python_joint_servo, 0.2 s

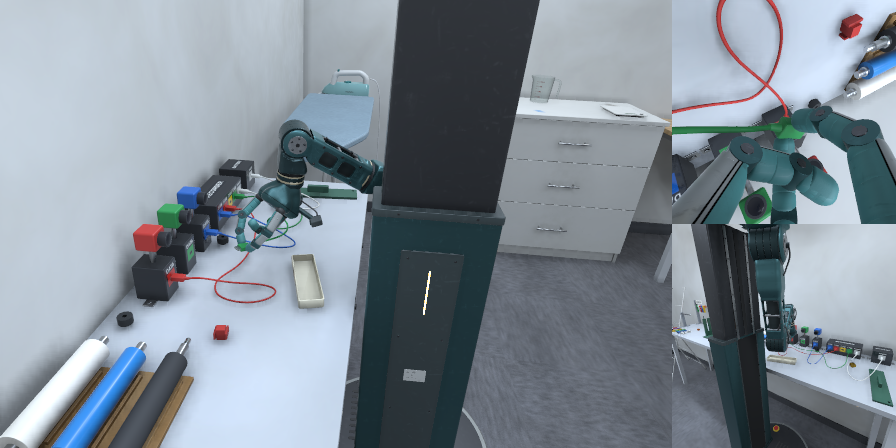R joints -110 4 116 -5 -113 -35, -86 371 111, -48 50 -73, -63 38 67, 24, tips 0 29 106, 14 8 152, -14 8 152. Torso joints 730. Base. Camera -932 120 596, 89 7 -45, 10 -99 4
arm.servo_j([-1.915, 0.065, 2.029, -0.096, -1.976, -0.609])
arm.gripper.move(0.024)
arm.move_thumb(0.000, 0.029, 0.106)
arm.move_index(0.014, 0.008, 0.152)
arm.move_middle(-0.014, 0.008, 0.152)
torso.move(0.730)
base.move(0.000, 0.000, 0.000)

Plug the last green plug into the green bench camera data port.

arm.servo_j([-1.887, 0.058, 2.034, -0.061, -1.969, -0.329])
arm.gripper.move(0.009)
arm.move_index(-0.005, -0.002, 0.140)
arm.move_middle(0.005, -0.003, 0.141)
